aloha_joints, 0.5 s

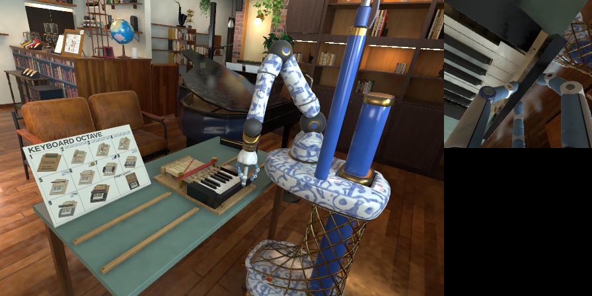R joints -25 29 32 140 -54 21 -74, 240 241 91, 5 1 -100, -100 0 -5, 42, tips 0 -7 146, 34 21 146, -34 21 146. Torso joints 575. Base. Camera -254 1123 650, 54 -75 -38, -79 -60 8
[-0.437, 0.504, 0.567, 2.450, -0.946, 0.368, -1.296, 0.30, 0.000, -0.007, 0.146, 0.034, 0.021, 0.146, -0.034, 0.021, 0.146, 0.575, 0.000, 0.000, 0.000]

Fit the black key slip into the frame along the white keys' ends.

[-0.445, 0.519, 0.543, 2.448, -0.973, 0.351, -1.285, 0.19, 0.000, 0.007, 0.138, 0.029, 0.011, 0.145, -0.028, 0.008, 0.144, 0.575, 0.000, 0.000, 0.000]
